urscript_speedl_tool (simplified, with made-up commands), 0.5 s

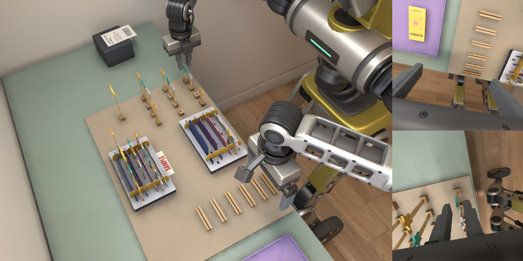R -85 824 890, 0 100 0, 88 0 47, 20. L 116 699 374, 0 100 0, -46 0 89, 110. Base. Camera 920, -4 80 60, 100 6 0

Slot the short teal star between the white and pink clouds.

right: speedl(in_tool([0.001, 0.001, 0.036, 0.00, 0.00, 0.00]), a=5)
right: rq_move(209)
left: speedl(in_tool([0.000, 0.000, 0.000, 0.00, 0.00, 0.00]), a=5)
left: rq_move(0)
set_base([0.000, 0.000, 0.000])
